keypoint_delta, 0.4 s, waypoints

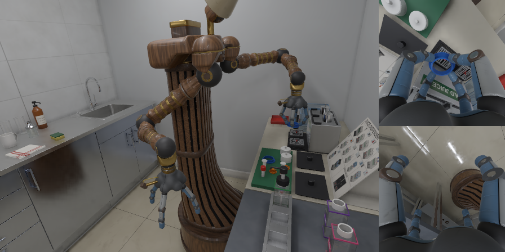R -125 639 723, 0 100 0, 37 0 93, 195, tips 0 -110 179, 109 0 179, 0 109 179, -109 0 179. L 624 513 1249, 0 100 0, -85 0 53, 54, tips 0 36 178, 38 0 179, -1 -38 179, -38 1 179. Base. Camera 695, -3 36 93, 100 9 0

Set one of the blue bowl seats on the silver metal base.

R500500500t500500500i500500500m500500500r500500500 L620432547503500467495500531t500490496i481500492m500518492r519499492 B500500500
